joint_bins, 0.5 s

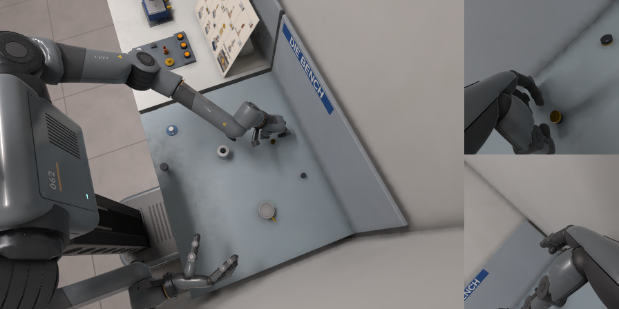R joints -58 14 -10 123 -5 24 97, 337 -267 998, 75 66 -6, 66 -75 4, 96, tips 17 -13 122, 29 106 124, 6 107 125, -18 107 121. L joints 48 20 -74 55 22 -39 65, 674 55 807, 0 1 -100, -99 13 0, 17, tips 18 -22 107, 26 -68 108, 6 -44 74, -13 -40 67. Torso joints 773. Camera 402 -292 1772, 9 32 -94, 94 -35 -3

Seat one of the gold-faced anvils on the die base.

128 128 128 128 128 128 128 255 128 128 128 128 128 128 128 128 128 128 128 128 128 113 125 105 125 138 130 46 128 127 129 128 127 129 128 128 128 128 128 128 128
